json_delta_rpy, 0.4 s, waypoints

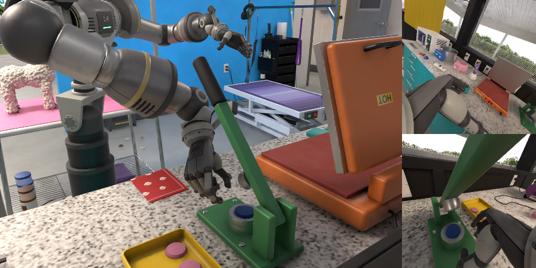R 576 -412 62, 52 -7 -85, -12 -99 0, 30, tips 12 10 91, 13 68 91, 5 37 62, -8 34 54, -18 34 47. L 510 186 260, 10 -88 -46, -98 -15 9, 81, tips 13 10 103, 18 -89 104, 3 -90 105, -11 -90 102, -24 -88 86. Camera 657 -944 390, -22 91 -36, 97 22 -2

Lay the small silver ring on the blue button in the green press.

{"right": {"position": {"x": -0.7, "y": 160.2, "z": 8.8}, "rotation": {"roll": 0.1, "pitch": 0.6, "yaw": -2.8}, "grip": 0.36, "thumb": {"thumb_x": 0.2, "thumb_y": 0.1, "thumb_z": -0.6}, "index": {"index_x": -0.4, "index_y": 0.4, "index_z": 0.0}, "middle": {"middle_x": 0.0, "middle_y": 0.0, "middle_z": 0.1}, "ring": {"ring_x": 0.0, "ring_y": 0.0, "ring_z": 1.3}, "little": {"little_x": 1.0, "little_y": -1.0, "little_z": 2.8}}, "left": {"position": {"x": 0.4, "y": 0.3, "z": -0.4}}}
